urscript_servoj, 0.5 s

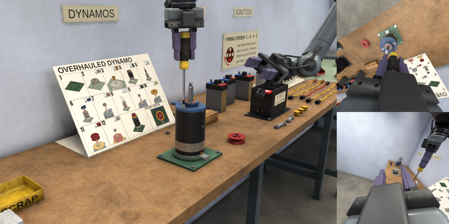R joints 27 6 -102 27 56 63 46, 389 57 276, 11 98 15, 85 -18 50, 44. L joints 28 -6 -14 65 54 -94 96, 559 167 313, 0 -4 -100, 71 70 -3, 30. Torso joints 773. Base. Camera 143 942 427, 49 -82 -30, -86 -52 -1
servoj([0.4722, 0.1005, -1.7873, 0.4785, 0.9701, 1.0991, 0.7959]) # right
rq_move(135) # right
servoj([0.4856, -0.1070, -0.2518, 1.1294, 0.9384, -1.6467, 1.6818]) # left
rq_move(174) # left
set_torso([0.773])
set_base([0.000, 0.000, 0.0000])

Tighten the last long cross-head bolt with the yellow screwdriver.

servoj([0.4731, 0.1024, -1.7913, 0.4818, 0.9737, 1.0953, 0.7985]) # right
servoj([0.4292, -0.0675, -0.2071, 1.2140, 0.4147, -1.6825, 1.0045]) # left
rq_move(255) # left
set_base([0.000, 0.000, 0.0002])
